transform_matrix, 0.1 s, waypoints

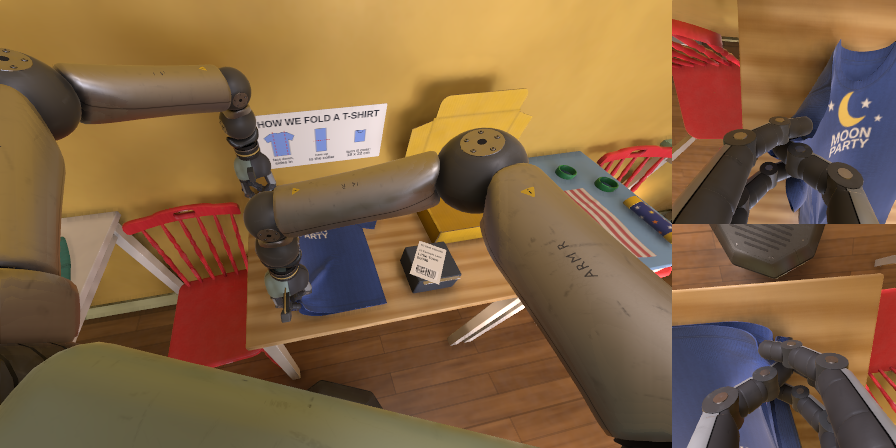R 349 170 80, -1 2 -100, -38 92 2, 0, tips 0 -2 142, 23 -12 139, 0 13 150, -23 -5 143. L 606 334 145, 0 -1 -100, 37 -93 1, 0, tips 0 -1 141, 23 14 139, 0 -15 150, -23 7 141. Base. Head 11 52. Camera 130 18 685, 60 12 -79, 20 -98 0
right matrix: -0.925 -0.380 -0.007 0.349 -0.380 0.925 0.024 0.170 -0.002 0.025 -1.000 0.080; gripper: 0.000; thumb: 0.000 -0.002 0.142; index: 0.023 -0.012 0.139; middle: 0.000 0.013 0.150; ring: -0.023 -0.005 0.143
left matrix: 0.929 0.369 0.000 0.606 0.369 -0.929 -0.008 0.334 -0.003 0.007 -1.000 0.145; gripper: 0.000; thumb: 0.000 -0.001 0.141; index: 0.023 0.014 0.139; middle: 0.000 -0.015 0.150; ring: -0.023 0.007 0.141
base: 0.000 0.000 0.000
head: 0.200 0.902

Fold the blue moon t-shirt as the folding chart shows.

right matrix: -0.926 -0.377 -0.016 0.346 -0.377 0.926 0.009 0.185 0.012 0.014 -1.000 0.101; thumb: 0.000 0.020 0.127; middle: 0.000 -0.015 0.137; ring: -0.023 -0.013 0.139
left matrix: 0.929 0.370 -0.003 0.607 0.370 -0.929 -0.005 0.334 -0.005 0.004 -1.000 0.180; thumb: 0.000 -0.020 0.127; index: 0.023 0.014 0.138; middle: 0.000 0.012 0.138; ring: -0.023 0.010 0.139
head: 0.197 0.902
